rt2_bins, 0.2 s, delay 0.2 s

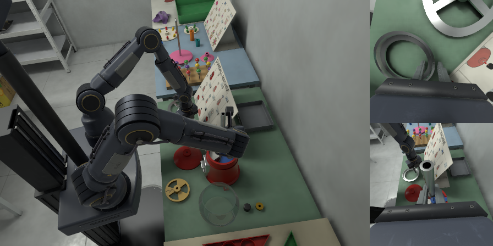R 530 -87 316, 14 75 -64, 98 -18 0, 16. L 458 232 23, -3 -2 -100, 94 34 -4, 32. Base. Camera 299 -638 1050, 11 65 -75, 96 -27 -10

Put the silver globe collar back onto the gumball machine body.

0 128 128 105 128 128 128 255 128 128 128 128 128 128 181 128 128 128
